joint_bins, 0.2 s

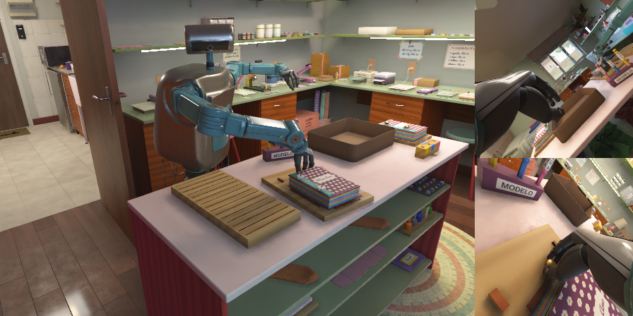R joints 101 49 -104 89 112 -43 -38, 565 -197 836, 0 0 -100, 40 92 0, 16, tips 16 31 124, 21 61 126, 4 62 126. L joints 93 110 -85 84 -7 74 90, 386 515 1038, 45 -50 -74, -49 56 -67, 14, tips 15 -32 124, 21 -61 126, 4 -61 125. Torso joints 216. Base. Camera 735 -1372 1385, -32 87 -38, 94 34 -3

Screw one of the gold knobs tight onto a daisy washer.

133 129 127 130 129 126 131 3 128 127 129 128 127 128 128 128 128 128 128 127 128 128 128 128 37 128 128 128 128 128 128 128 128 128 128 128 128 128
